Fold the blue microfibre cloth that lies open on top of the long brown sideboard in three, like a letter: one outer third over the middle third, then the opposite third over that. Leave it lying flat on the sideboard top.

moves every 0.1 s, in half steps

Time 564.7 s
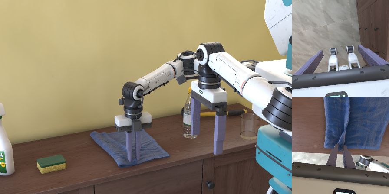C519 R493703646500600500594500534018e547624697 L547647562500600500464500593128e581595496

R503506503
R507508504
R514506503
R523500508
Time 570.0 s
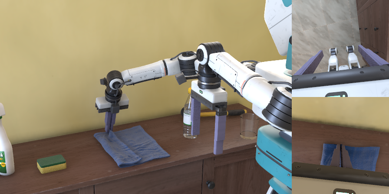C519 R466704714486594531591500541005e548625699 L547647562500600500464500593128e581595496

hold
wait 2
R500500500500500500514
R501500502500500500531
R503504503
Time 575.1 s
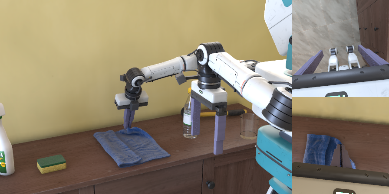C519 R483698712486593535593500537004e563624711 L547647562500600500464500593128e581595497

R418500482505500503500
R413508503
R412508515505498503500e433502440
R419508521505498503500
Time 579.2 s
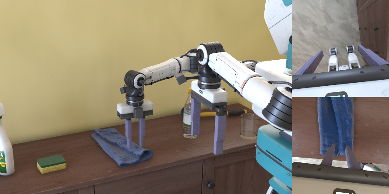C519 R494697660500600500593500538037e555625705 L547647562500600500464500593128e581595496

R501514504500492500500
R500526506500484500500
R500532506500482500500
R499530504500484500500
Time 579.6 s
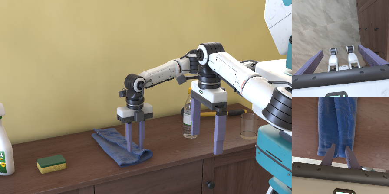C519 R495701661500600500589500546037e555625705 L547647562500600500464500593128e581595496

R500528502500490500500
R500522502500494500500
R500514500
R502506500500500500491
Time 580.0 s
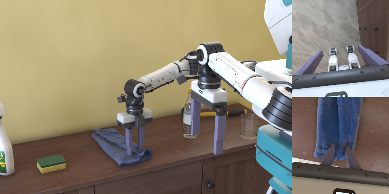C519 R494706662500600500586500551037e555627705 L547647562500600500464500593128e581595496

R503502503
R507502504500500500490
R509500506
R511500507500500500490
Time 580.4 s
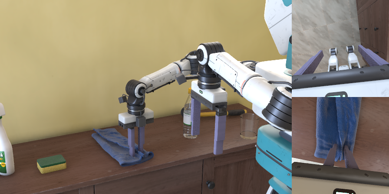C519 R496706662500600500586500551027e556626706 L547647562500600500464500593128e581595496

R509500504500500500490
R509502504500500500492
R509502506500500500492
R509502506500500500495
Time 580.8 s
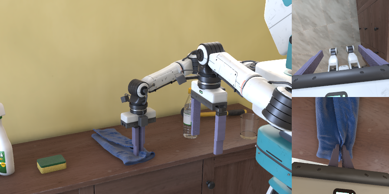C519 R498706663500600500586500551010e558626707 L547647562500600500464500593128e581595496

R505502503500500500495
hold
hold
R498500500500500498506
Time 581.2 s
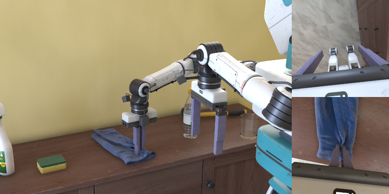C519 R498706664499600500586501551008e559626708 L547647562500600500464500593128e581595496

R497498497500500498514
R493496496
R493492494
R495490497
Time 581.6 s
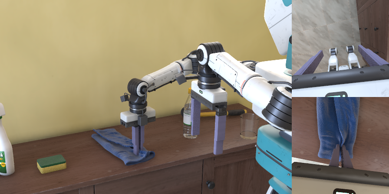C519 R497705663500600500586500551010e557626707 L547647562500600500464500593128e581595496

R498490500
hold
hold
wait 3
R500494500
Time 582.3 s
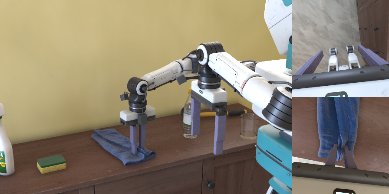C519 R497704663500600500586500551022e557626707 L547647562500600500464500593128e581595496

R500488500500500500488
R502490500
R503496503500500500478
R503500503
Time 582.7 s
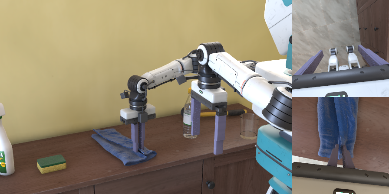C519 R497702663500600500586500551003e558626707 L547647562500600500464500593128e581595496

R504500501
hold
hold
hold
R500494500
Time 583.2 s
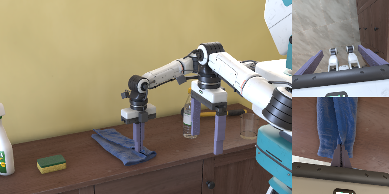C519 R498702663500600500586500551003e558625707 L547647562500600500464500593128e581595496

R500488498
R498478493
R494472490e493490496
R494476490e491492496
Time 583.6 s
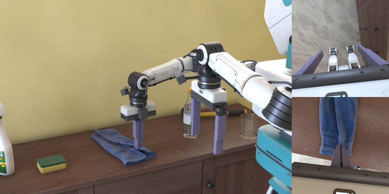C519 R497698662500600500586500551003e558624707 L547647562500600500465500593128e581595496

R495486495e493494496
R497494497
hold
R500500500
